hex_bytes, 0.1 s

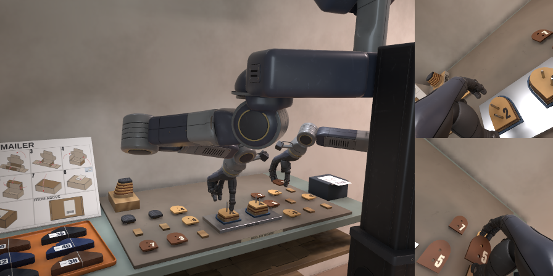R 291 402 1267, -1 100 2, -45 -3 89, 50, tips 15 13 124, 24 79 125, 6 78 125, -10 42 57, -22 42 52. L 61 407 1049, -1 100 2, 47 2 -88, 74, tips 15 -2 125, 24 -91 125, 6 -91 125, -10 -41 63, -21 -39 56. Base. Camera 497, 0 18 98, 100 -1 0

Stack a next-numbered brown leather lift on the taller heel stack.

90C7587E9800800800A008008008008008008008008008008008008008008008006F483A8278008008003A28008008008008008008008008008008008007FB7FF813800800800
